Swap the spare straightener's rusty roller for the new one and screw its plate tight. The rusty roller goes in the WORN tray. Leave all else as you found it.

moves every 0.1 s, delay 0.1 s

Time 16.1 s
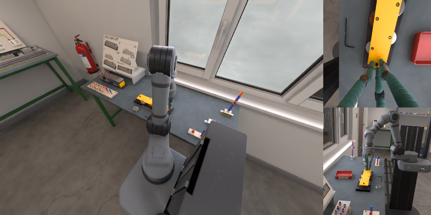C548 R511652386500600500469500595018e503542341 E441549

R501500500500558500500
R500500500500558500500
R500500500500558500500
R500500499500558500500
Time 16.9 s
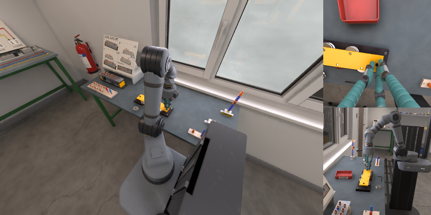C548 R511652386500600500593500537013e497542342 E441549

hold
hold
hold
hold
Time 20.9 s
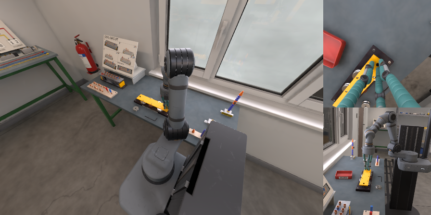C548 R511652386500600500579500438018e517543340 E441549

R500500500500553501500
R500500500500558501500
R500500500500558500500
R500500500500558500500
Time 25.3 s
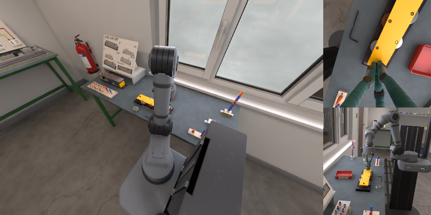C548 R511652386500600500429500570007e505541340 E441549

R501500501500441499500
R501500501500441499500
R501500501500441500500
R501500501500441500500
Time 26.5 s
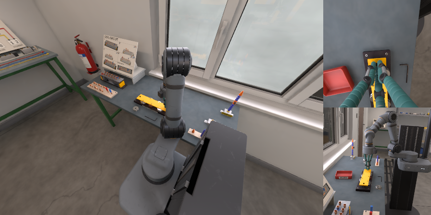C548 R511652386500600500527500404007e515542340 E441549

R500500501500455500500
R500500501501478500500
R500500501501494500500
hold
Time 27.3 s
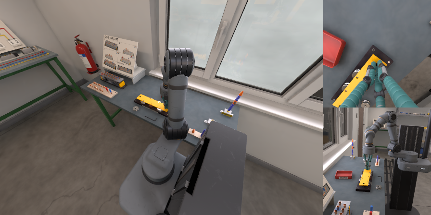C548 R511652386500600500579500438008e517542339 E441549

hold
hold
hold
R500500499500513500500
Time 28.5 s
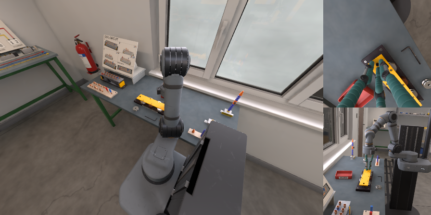C548 R511652386500600500449500414018e513542340 E441549

R500500500500559501500
R500500500500558500500
R500500500500558500500
R500500500500558500500
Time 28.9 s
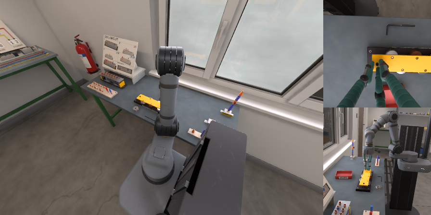C548 R511652386500600500401500484018e510541340 E441549

R500500500500558500500
R500500500500558500500e494499500
R500500500500558500500
R501500500500558500500
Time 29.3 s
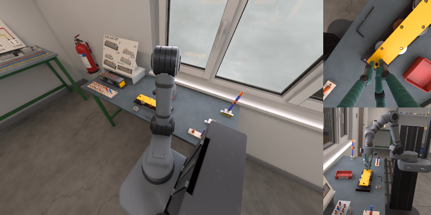C548 R511652386500600500424500565018e506541340 E441549

R500500500500559500500
R500500500501558500500
R500500500501558500500
R500500500500558500500
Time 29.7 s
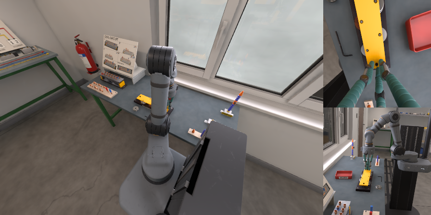C548 R511652386500600500501500600018e503541341 E441549

R500500500500558500500
R500500500500558500500
R500500500500558500500
R500500500500545500482
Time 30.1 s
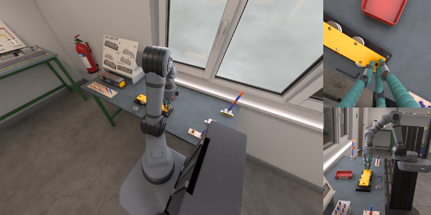C548 R511652386500600500577500563018e499542341 E441549

R500500500500522500500
R500500500500506500500
hold
R501500500
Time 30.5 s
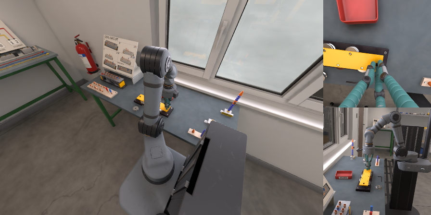C548 R511652386499600500593501536009e497542342 E441549

hold
hold
hold
R501500500500487499500
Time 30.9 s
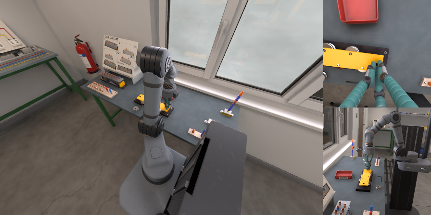C548 R511652386499600500593501537008e497542342 E441549

R501500500500464499500e507499498
R501500500500447499500
R501500500500442500500
R501500500500441499500
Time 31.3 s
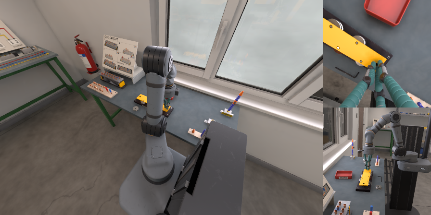C548 R511652386500600500559500581008e499542341 E441549

R501500500500441499500
R501500500500441499500
R501500501500441500500
R501500501499441500500
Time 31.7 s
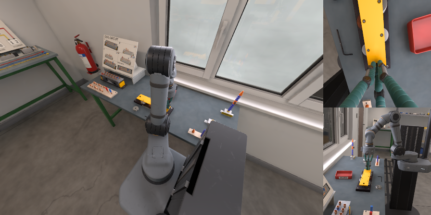C548 R511652386500600500475500597008e502541340 E441549

R501500501500442499500
R501500501500442499500
R501500501500441499500e513500498
R501500501500441499500
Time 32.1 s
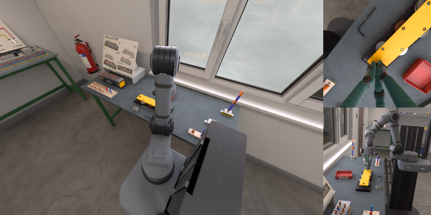C548 R511652386500600500410500544008e506541340 E441549

R501500501500441500500
R501500501500441500500
R501500501500442499500
R500500501500442499500
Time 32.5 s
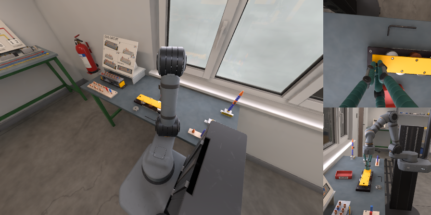C548 R511651386500600500409500459008e510541340 E441549

R500500501500441499500
R500500501500441500500
R500500501500442499500
R500500501500442499500
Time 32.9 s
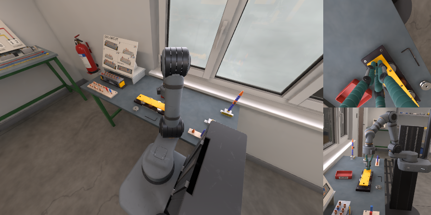C548 R511651386500600500473500404008e513542340 E441549

R500500501500441499500
R500500501500442500500
R500500501501442500500
R500500501501455500500
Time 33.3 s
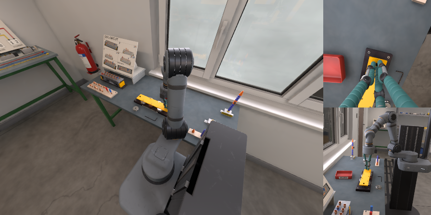C548 R511651386500600499556499417008e516542340 E441549

R500500501500478500500
R500500501500494500500
hold
hold
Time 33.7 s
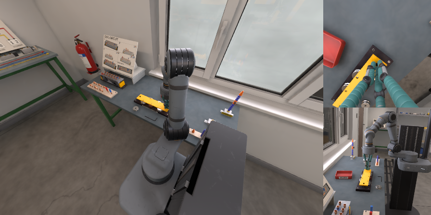C548 R511651386500600499579500439008e517542339 E441549

R500500501501501500510
hold
hold
hold
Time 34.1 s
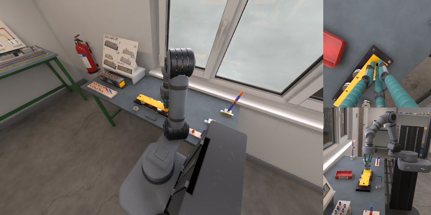C548 R511651386500600500579500438016e517542339 E441549

R500500499
hold
R500500499500513500500
R500500500499536500500
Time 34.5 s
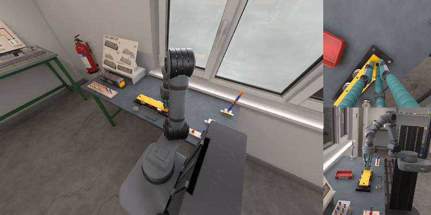C548 R511651386500600500577500436018e517542339 E441549

R500500500499552500500
R500500500500558500500
R500500500500559500500
R500500500500558501500
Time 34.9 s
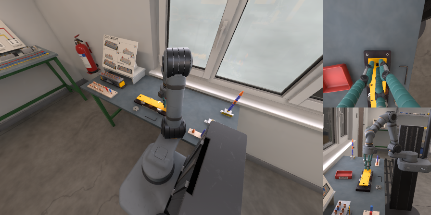C548 R511651386500600500512500401018e515542339 E441549

R500500500500558501500
R500500500500558500500e496499500
R500500500500558500500
R501500500500559500500
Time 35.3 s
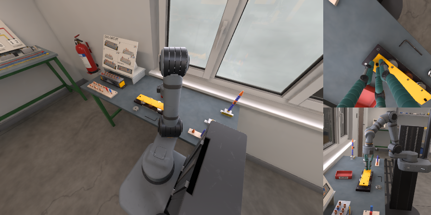C548 R511651386500600500432500427018e513542339 E441549

R500500500500559500500
R499500500500558500500
R500500500501558500500
R501500500501558500500
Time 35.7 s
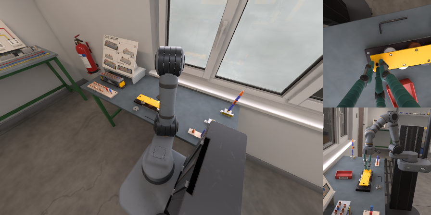C548 R511651386500600500400500506018e509541340 E441549

R500500500500558501500
R500500500500558501500
R500500500500558500500
R500500500500558500500
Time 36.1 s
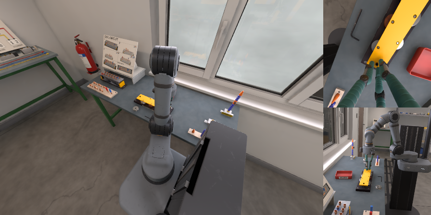C548 R511651386500600500440500580018e505541340 E441549

R500500500500558500500
R500500500500558500500e494500501
R500500500500558500500
R500500500500558500500
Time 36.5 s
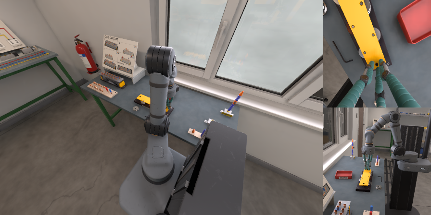C548 R511651386500600500523500597018e502541341 E441549

R500500500500558500500
R500500500500558500500
R500500500500546500481
R500500500500522500500
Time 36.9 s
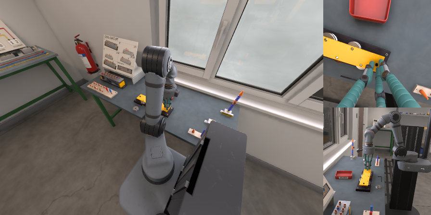C548 R511651386500600500588500547018e498542341 E441549

R500500500500505499500
hold
hold
hold
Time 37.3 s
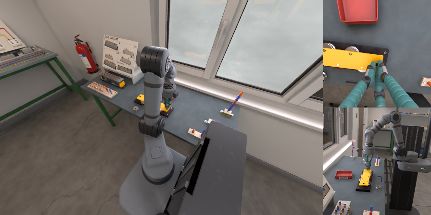C548 R511652386500600500593500537009e497542341 E441549

R501500500500500500500
hold
hold
hold
R501500500500487500500
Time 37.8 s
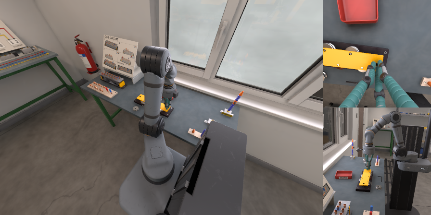C548 R511652386500600500593500537008e497542341 E441549

R501500500500464499500
R501500500500447499500
R501500500500441499500
R501500500500441500500e512499498
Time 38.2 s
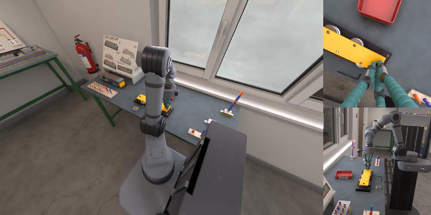C548 R511652386500600500567500574008e498542341 E441549

R501500500500441500500
R501500500500441499500
R501500500500441499500
R501500500499441499500
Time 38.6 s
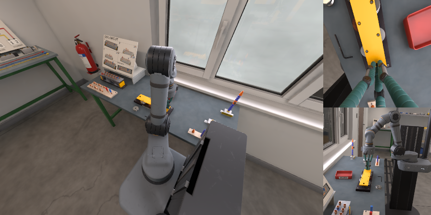C548 R511651386500600500486500599008e502541340 E441549

R501500500499441500500
R501500500500441500500
R501500500500442500500
R501500501500442499500
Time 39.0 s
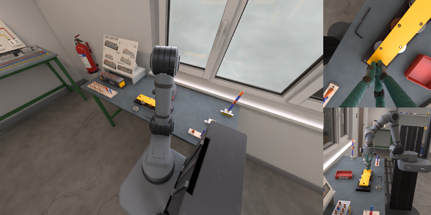C548 R511651386500600500415500553008e506541340 E441549

R501500501500441499500
R501500501500441499500
R501500501500441499500
R501500501500441499500
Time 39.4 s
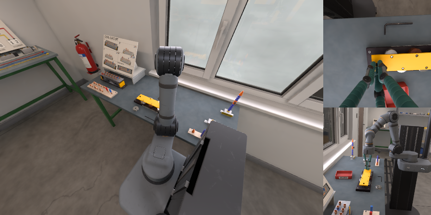C548 R511651386500600500405500470008e509541340 E441549

R501500501500441499500
R500500501500441500500
R500500501500441499500
R500500501500441499500
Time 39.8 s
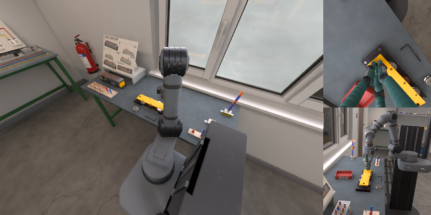C548 R511651386500600500462500408008e513542340 E441549

R500500501500441499500
R500500501500442500500
R500500501501442500500
R500499500501455500500
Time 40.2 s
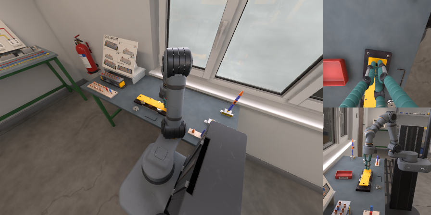C548 R511651386500600499547499412008e515542340 E441549

R500498500500477500500
hold
R500500500500500500500
hold
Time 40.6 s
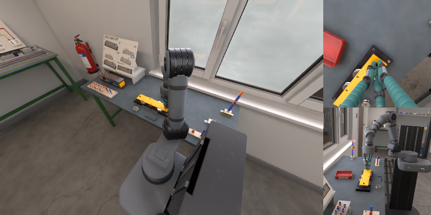C548 R511651386500600500579500439008e517542339 E441549

hold
hold
R500501500
R500502500500500500510
hold
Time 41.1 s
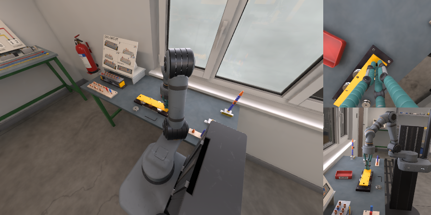C548 R511651386500600500579500438008e517542339 E441549

hold
hold
R500498500500501500505
R497491502500508500500
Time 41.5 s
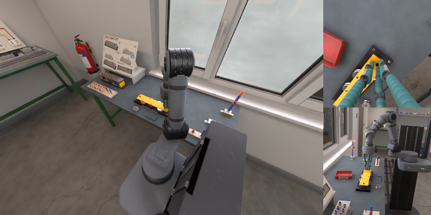C548 R511651386500600500579500438018e517542339 E441549

R493484504500517500500e499499495
R488487507500531500500
R484494509500542500500
R481499511500548501500
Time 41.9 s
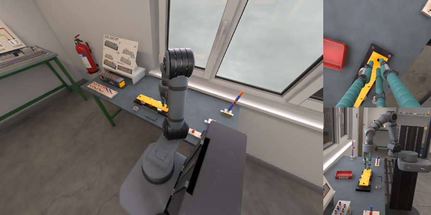C548 R508646388500600500560500420023e515542338 E441549

R480499511500549501500
R481498510500549501500
R482499510500548500500
R482499511500548500500
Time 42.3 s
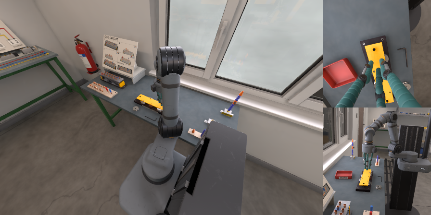C548 R500646392500600500492500400023e509542342 E441549

R481499511500548501500
R481498510500549501500
R481498510500549500500
R482499511501548500500
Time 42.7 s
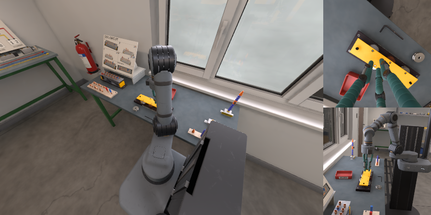C548 R492645396500600499428500431023e502543346 E441549

R482499511501548500500
R482498511500548501500
R481498510500549501500
R481499510501549500500
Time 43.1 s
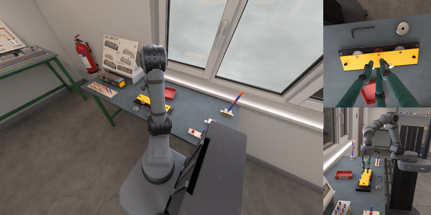C548 R484644401500600499400500496023e494544350 E441549

R481499511501548500500e487503508
R481498511500548501500
R483498511500548501500
R482499511501549500500
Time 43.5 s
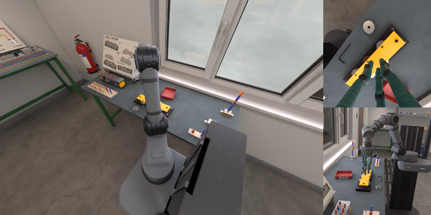C548 R476644405500600499423500563023e488546353 E441549

R481499510501549500500
R481498510500548500500
R482498510500548501500
R481499511501549500500
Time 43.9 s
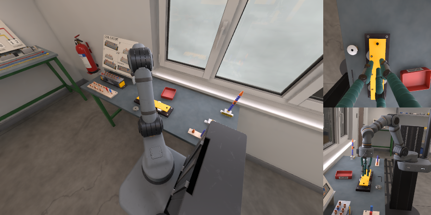C548 R468643410500600499484501599023e481549357 E441549

R481499511501548500500
R481498510500548500500
R483500510500547501500
R485508509501540500500
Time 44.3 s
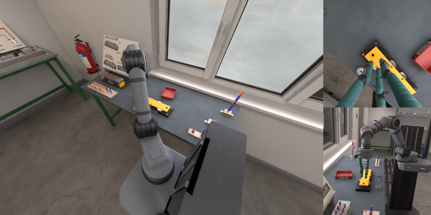C548 R460643414500600499554500584023e474552360 E441549

R489514507501530500500
R494511504500516500500
hold
hold
